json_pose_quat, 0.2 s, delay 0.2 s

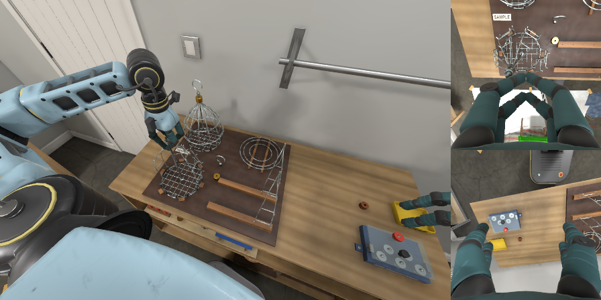R 386 -273 349, 0 0 -100, 0 100 0, 112, tips 19 -66 131, 19 66 131, -19 66 131, -19 -66 131. L 334 360 287, 0 4 -100, 17 -98 -4, 0, tips 19 6 130, 19 -7 130, -19 -5 130, -19 6 130. Base. Head 30 50. Camera 119 39 664, 56 32 -77, 50 -87 0
{"right": {"position": [0.386, -0.273, 0.349], "rotation": [0.001, 0.000, -1.000, 0.000], "gripper": 0.112, "thumb": [0.019, -0.066, 0.131], "index": [0.019, 0.066, 0.131], "middle": [-0.019, 0.066, 0.131], "ring": [-0.019, -0.066, 0.131]}, "left": {"position": [0.334, 0.360, 0.287], "rotation": [0.019, -0.996, -0.085, 0.000], "gripper": 0.000, "thumb": [0.019, 0.006, 0.130], "index": [0.019, -0.007, 0.130], "middle": [-0.019, -0.005, 0.130], "ring": [-0.019, 0.006, 0.130]}, "base": [0.000, 0.000, 0.000], "head": [0.523, 0.873]}

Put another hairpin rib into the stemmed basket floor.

{"right": {"position": [0.386, -0.274, 0.349]}, "left": {"position": [0.334, 0.360, 0.297], "rotation": [0.018, -0.996, -0.083, 0.001], "thumb": [0.019, -0.005, 0.125], "index": [0.019, 0.011, 0.120], "middle": [-0.019, 0.013, 0.120], "ring": [-0.019, -0.011, 0.120]}}
